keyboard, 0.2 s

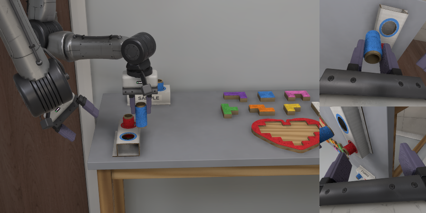R -231 616 1203, 71 70 2, -70 71 -2, 94. L -61 558 1186, 0 100 0, -100 0 -3, 32. Base. Camera 685, -1 42 91, 100 1 0

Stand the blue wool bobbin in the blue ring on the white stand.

L> a27 f9 s9 x4
